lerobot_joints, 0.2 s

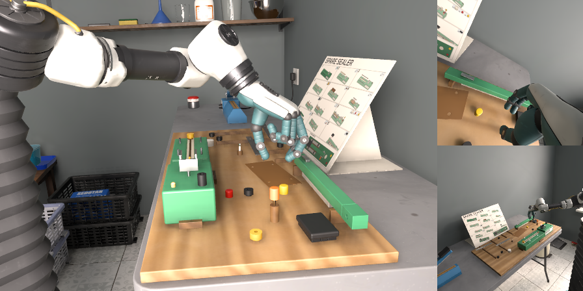R joints -6 50 90 15 -68 71, 383 -599 118, 0 0 -100, 47 -88 0, 29, tips 14 25 124, 24 69 126, 7 68 125, -10 41 66, -22 39 60. Torso joints 397. Base. Camera -169 -933 315, 73 63 -27, 64 -76 -5
{"j1.pos": -6.0, "j2.pos": 50.1, "j3.pos": 89.7, "j4.pos": 14.9, "j5.pos": -67.7, "j6.pos": 71.1, "grip.pos": 30, "thumb_x.pos": 14.5, "thumb_y.pos": 24.6, "thumb_z.pos": 124.1, "index_x.pos": 24.2, "index_y.pos": 69.1, "index_z.pos": 125.5, "middle_x.pos": 6.8, "middle_y.pos": 68.5, "middle_z.pos": 125.0, "ring_x.pos": -10.2, "ring_y.pos": 40.6, "ring_z.pos": 66.0, "little_x.pos": -21.7, "little_y.pos": 38.7, "little_z.pos": 59.7, "t1.pos": 397.0, "forward.pos": 0.0, "left.pos": 0.0, "turn_left.pos": 0.0}

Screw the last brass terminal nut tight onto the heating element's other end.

{"j1.pos": -6.0, "j2.pos": 50.1, "j3.pos": 89.6, "j4.pos": 14.9, "j5.pos": -67.6, "j6.pos": 71.1, "grip.pos": 30, "thumb_x.pos": 14.6, "thumb_y.pos": 24.6, "thumb_z.pos": 124.1, "index_x.pos": 24.1, "index_y.pos": 69.1, "index_z.pos": 125.5, "middle_x.pos": 6.8, "middle_y.pos": 67.8, "middle_z.pos": 125.0, "ring_x.pos": -10.2, "ring_y.pos": 40.7, "ring_z.pos": 66.0, "little_x.pos": -21.5, "little_y.pos": 38.7, "little_z.pos": 59.7, "t1.pos": 397.0, "forward.pos": -2.8, "left.pos": 11.1, "turn_left.pos": -5.9}
